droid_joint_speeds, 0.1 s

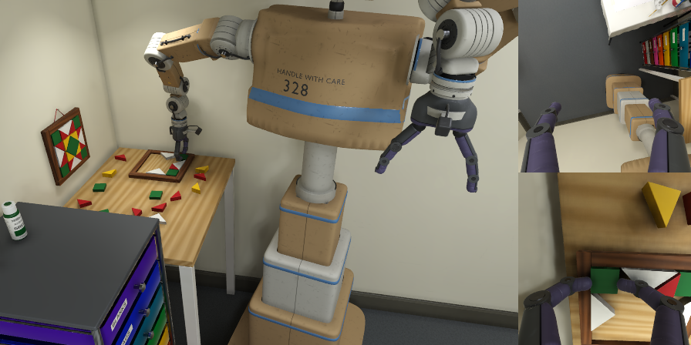R joints -38 73 -90 72 38 1 79, -170 -589 19, -1 0 -100, 98 21 -1, 33, tips 0 -25 130, 0 24 131. L joints 137 22 -123 85 -84 44 -127, 409 257 480, 0 0 -100, 0 -100 0, 126, tips 0 75 146, 0 -74 147. Torso joints 654. Base. Camera 1058 190 840, -80 -29 -53, -36 93 3

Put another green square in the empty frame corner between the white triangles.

[0.00, 0.00, 0.00, 0.00, 0.00, 0.00, 0.00, 0.74, 0.000, -0.025, 0.010, 0.000, 0.035, 0.010, 0.00, 0.00, 0.00, 0.00, 0.00, 0.00, 0.00, 0.00, 0.000, 0.000, 0.000, 0.000, 0.000, 0.000, 0.000, 0.000, 0.000, 0.00]
